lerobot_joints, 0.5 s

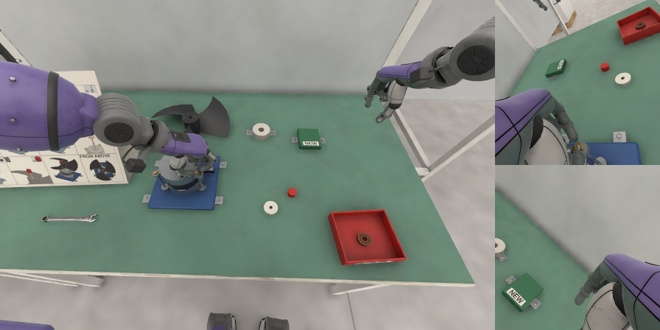R joints 86 64 -71 104 65 -61 29, 530 -268 203, 0 0 -100, 97 23 0, 22, tips 15 21 124, 15 73 126, 7 43 74, -10 40 66. L joints 116 58 -132 118 81 -25 3, 391 154 91, -7 2 -100, -53 85 6, 6, tips 17 -31 107, 18 -62 108, 7 -43 74, -10 -40 66. Torso joints 504. Base. Head 4 55. Camera 114 5 538, 57 4 -82, 8 -100 0
{"right_j1.pos": 86.1, "right_j2.pos": 64.1, "right_j3.pos": -70.8, "right_j4.pos": 104.0, "right_j5.pos": 65.1, "right_j6.pos": -60.6, "right_j7.pos": 29.1, "right_grip.pos": 23, "right_thumb_x.pos": 14.8, "right_thumb_y.pos": 20.7, "right_thumb_z.pos": 124.4, "right_index_x.pos": 15.1, "right_index_y.pos": 73.1, "right_index_z.pos": 125.7, "right_middle_x.pos": 6.7, "right_middle_y.pos": 43.3, "right_middle_z.pos": 73.9, "right_ring_x.pos": -9.8, "right_ring_y.pos": 39.9, "right_ring_z.pos": 65.8, "left_j1.pos": 116.5, "left_j2.pos": 57.7, "left_j3.pos": -131.7, "left_j4.pos": 117.7, "left_j5.pos": 81.3, "left_j6.pos": -25.0, "left_j7.pos": 2.6, "left_grip.pos": 6, "left_thumb_x.pos": 17.5, "left_thumb_y.pos": -31.5, "left_thumb_z.pos": 106.7, "left_index_x.pos": 18.3, "left_index_y.pos": -61.9, "left_index_z.pos": 107.6, "left_middle_x.pos": 6.5, "left_middle_y.pos": -43.5, "left_middle_z.pos": 74.0, "left_ring_x.pos": -9.8, "left_ring_y.pos": -40.2, "left_ring_z.pos": 66.0, "t1.pos": 504.3, "forward.pos": 0.0, "left.pos": 0.0, "turn_left.pos": 0.0, "pan.pos": 4.3, "tilt.pos": 55.1}

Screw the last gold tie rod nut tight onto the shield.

{"right_j1.pos": 86.1, "right_j2.pos": 64.1, "right_j3.pos": -70.8, "right_j4.pos": 104.0, "right_j5.pos": 65.2, "right_j6.pos": -60.6, "right_j7.pos": 29.0, "right_grip.pos": 23, "right_thumb_x.pos": 14.9, "right_thumb_y.pos": 20.5, "right_thumb_z.pos": 124.4, "right_index_x.pos": 15.1, "right_index_y.pos": 72.2, "right_index_z.pos": 125.7, "right_middle_x.pos": 6.6, "right_middle_y.pos": 44.0, "right_middle_z.pos": 73.3, "right_ring_x.pos": -9.8, "right_ring_y.pos": 39.9, "right_ring_z.pos": 65.9, "left_j1.pos": 101.2, "left_j2.pos": 60.9, "left_j3.pos": -115.7, "left_j4.pos": 130.3, "left_j5.pos": 34.0, "left_j6.pos": -53.4, "left_j7.pos": 76.4, "left_grip.pos": 7, "left_thumb_x.pos": 17.5, "left_thumb_y.pos": -31.6, "left_thumb_z.pos": 106.7, "left_index_x.pos": 18.2, "left_index_y.pos": -61.8, "left_index_z.pos": 107.5, "left_middle_x.pos": 6.5, "left_middle_y.pos": -43.5, "left_middle_z.pos": 74.2, "left_ring_x.pos": -9.9, "left_ring_y.pos": -40.2, "left_ring_z.pos": 66.1, "t1.pos": 504.0, "forward.pos": 0.0, "left.pos": 0.0, "turn_left.pos": 0.0, "pan.pos": 4.4, "tilt.pos": 55.1}
